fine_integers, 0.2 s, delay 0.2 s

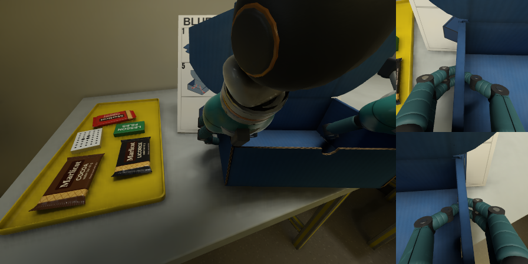R 487 -244 871, 65 -1 -76, 6 -100 6, 3, tips 0 -12 143, 12 8 146, -12 8 146. L 453 -5 873, 64 11 -76, 11 -99 -5, 4, tips 0 10 142, 12 -11 145, -12 -11 145. Base. Head 7 33. Camera 196 11 1046, 83 11 -55, 13 -99 0
48684,-24357,87082,29079,1289,10763,344,0,-1232,14338,1151,835,14559,-1152,810,14602,45273,-548,87271,-28683,-1306,-10479,381,0,979,14220,1152,-1145,14535,-1151,-1078,14545,0,0,0,1274,5778

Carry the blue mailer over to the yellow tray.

48686,-24355,86488,29084,1294,10762,0,0,461,13504,1152,-586,13904,-1151,-739,13850,45374,-536,86676,-28696,-1282,-10492,30,0,-535,13412,1152,226,14000,-1151,267,13951,1,-25,0,1222,5800
